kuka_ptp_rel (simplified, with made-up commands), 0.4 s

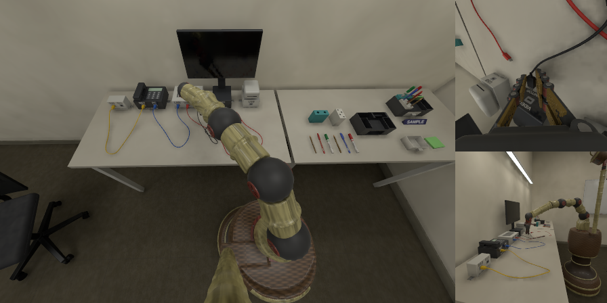R joints -30 42 41 32 -38 78 40, 752 223 47, 18 -60 -78, 0 79 -61, 21. Torso joints 79. Base. Camera 47 195 801, 48 -2 -88, -3 -100 0

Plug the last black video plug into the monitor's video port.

PTP_REL {A1 0.00, A2 1.05, A3 -0.79, A4 -0.71, A5 0.08, A6 0.72, A7 -0.23}
GRIP(0.1)
